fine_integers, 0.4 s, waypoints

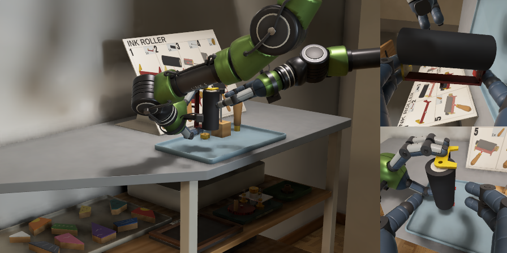R 489 120 140, 85 29 -44, 32 -95 0, 59, tips 0 -39 146, 12 37 146, -12 37 147. L 559 146 114, 14 -99 -1, 1 1 -100, 102, tips 0 59 145, 12 -60 147, -12 -60 147. Base. Camera -483 1368 473, 64 -73 -25, -75 -66 1
48927,11962,14037,-25000,-4182,-15521,5890,0,-3857,14581,1152,3749,14646,-1151,3737,14661,55936,14587,11449,-1429,21492,-21361,10184,0,5921,14528,1151,-5982,14688,-1152,-5965,14678,0,0,0

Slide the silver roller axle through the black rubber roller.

48740,11315,14357,-25587,-4148,-14767,4985,0,-3357,14581,1152,3249,14646,-1152,3237,14661,55943,14598,11497,-1444,21492,-21372,8696,0,3211,14544,1151,-3826,14806,-1152,-3812,14787,6,7,1
